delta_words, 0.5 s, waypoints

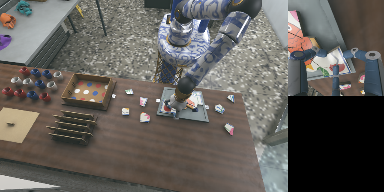R 171 727 353, -2 100 2, -89 -1 -45, 42, tips 0 -32 133, 23 14 132, -25 14 132. Base. Camera 753, 0 85 53, 100 0 0

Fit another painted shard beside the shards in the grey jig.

R left 1 up 1 away 2 open 1t500499500i501500500m499500500 B500500500
